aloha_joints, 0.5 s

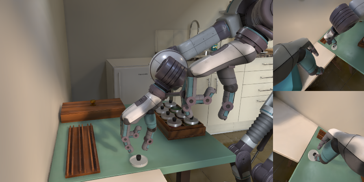R joints 90 1 -77 77 26 -83 73, 786 252 837, 1 1 -100, 100 0 1, 13, tips 21 35 153, 23 81 155, 9 54 92. L joints 59 76 -27 115 75 -64 12, 662 419 1003, 0 0 -100, -94 34 0, 36, tips 21 -19 153, 21 -97 155, 9 -55 92. Torso joints 443. Base. Camera 940 857 1196, -23 -93 -28, -97 25 -1
[1.033, 1.331, -0.476, 2.002, 1.300, -1.109, 0.208, 0.31, 0.021, -0.019, 0.153, 0.021, -0.097, 0.155, 0.009, -0.055, 0.092, 1.573, 0.010, -1.348, 1.342, 0.449, -1.444, 1.274, 0.11, 0.021, 0.035, 0.153, 0.023, 0.081, 0.155, 0.009, 0.054, 0.092, 0.443, 0.000, 0.000, 0.000]

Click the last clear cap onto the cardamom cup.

[1.033, 1.331, -0.476, 2.002, 1.300, -1.109, 0.208, 0.30, 0.021, -0.019, 0.153, 0.021, -0.097, 0.154, 0.009, -0.055, 0.092, 1.544, 0.003, -1.359, 1.314, 0.423, -1.412, 1.278, 0.03, 0.021, 0.041, 0.153, 0.024, 0.074, 0.155, 0.009, 0.054, 0.092, 0.443, 0.000, 0.000, 0.000]
